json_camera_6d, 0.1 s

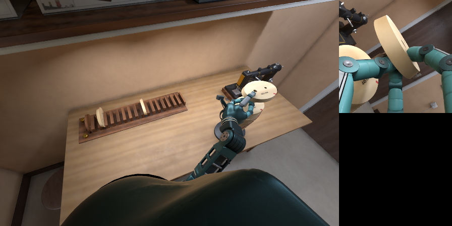R 346 -61 588, 75 -59 31, 55 28 -79, 9, tips 0 -6 145, 22 13 152, -6 4 149. Base. Head -36 54. Camera 801, 0 -59 -81
{"arm": {"position": [0.346, -0.061, 0.588], "rotation": [-0.378, -0.756, -0.535, 0.549, 0.282, -0.787], "gripper": 0.009, "thumb": [0.000, -0.006, 0.145], "index": [0.022, 0.013, 0.152], "middle": [-0.006, 0.004, 0.149]}, "base": [0.000, 0.000, 0.000], "head": [-0.628, 0.941]}

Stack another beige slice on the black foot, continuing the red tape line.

{"arm": {"position": [0.345, -0.055, 0.597], "rotation": [-0.379, -0.755, -0.535, 0.549, 0.282, -0.787], "gripper": 0.019, "thumb": [0.000, 0.007, 0.136], "index": [-0.017, -0.010, 0.123], "middle": [0.022, -0.013, 0.122]}, "base": [0.000, 0.000, 0.000], "head": [-0.627, 0.941]}
